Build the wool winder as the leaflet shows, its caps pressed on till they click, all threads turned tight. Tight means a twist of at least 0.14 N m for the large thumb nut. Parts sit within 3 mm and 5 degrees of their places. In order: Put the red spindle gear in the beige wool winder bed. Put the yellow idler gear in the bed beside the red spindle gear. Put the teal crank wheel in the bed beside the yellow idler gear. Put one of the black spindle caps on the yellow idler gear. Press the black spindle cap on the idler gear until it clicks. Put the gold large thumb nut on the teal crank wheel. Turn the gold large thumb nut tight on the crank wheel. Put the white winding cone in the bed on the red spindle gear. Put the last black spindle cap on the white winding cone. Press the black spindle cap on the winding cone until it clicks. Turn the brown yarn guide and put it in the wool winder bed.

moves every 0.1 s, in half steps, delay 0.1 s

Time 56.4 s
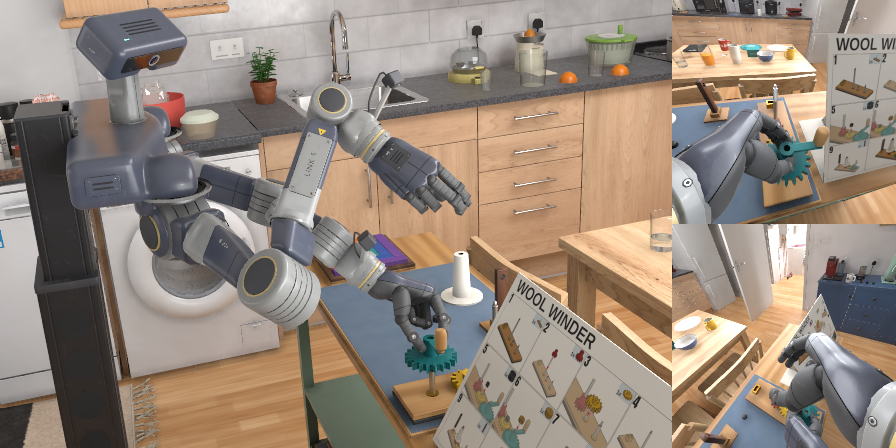C521 R536608553557577529546500411042t515518624i524576626m506576625r490540566l478539560e462622511 L525667545522578442407499463016t515469624i523440625m506438625r490457556l478458551e451632636

L493514505
L493516505
L492512504
L492514504
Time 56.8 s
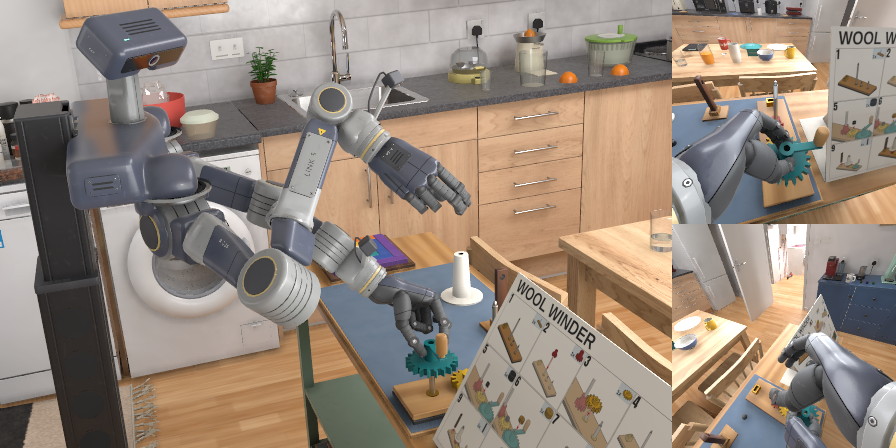C521 R536608553557577529546500411042t515518624i524576626m506576625r490540566l478539560e462622511 L525669546522578442407499463016t515469624i523440625m506438625r490457556l478458551e450633635

L491516505e498498493
L492514506
L493510505
L493510505
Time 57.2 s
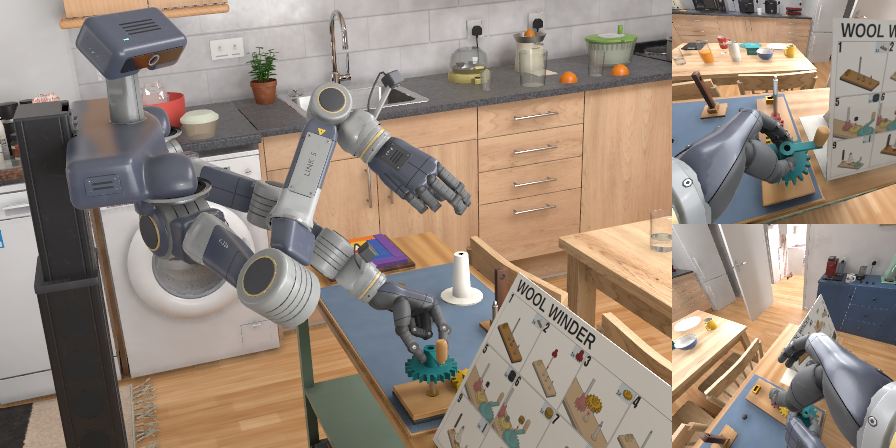C521 R535608554557577529546500411042t515518624i524576626m506576625r490540566l478539560e462622510 L525672545523578442407500463016t515469624i524440625m506438625r490457556l478458551e450633636

hold
hold
L493506505
L493502505
